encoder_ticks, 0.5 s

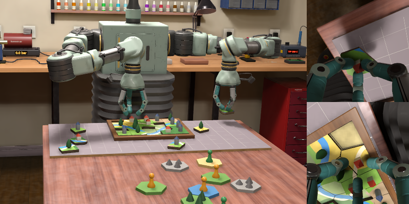R joints 82 19 -79 133 -135 127 126, 318 -48 815, 1 -1 -100, -53 85 -1, 35, tips 0 -26 146, 22 12 146, -22 13 146. L joints 88 76 -83 139 -125 115 32, 312 334 824, 0 0 -100, 99 12 0, 13, tips 0 14 145, 14 -8 146, -12 -7 146. Torso joints 217. Base. Camera 2166 -373 1299, -95 21 -23, 21 98 3
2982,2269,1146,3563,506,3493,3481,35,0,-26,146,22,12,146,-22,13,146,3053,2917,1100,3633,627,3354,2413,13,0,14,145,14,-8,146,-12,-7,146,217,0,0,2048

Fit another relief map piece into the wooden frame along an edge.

3054,2416,1103,3582,606,3391,3056,36,0,-26,146,22,13,146,-23,12,146,3059,2624,1136,3593,623,3409,2604,0,0,5,141,0,0,139,-1,0,139,217,0,0,2048
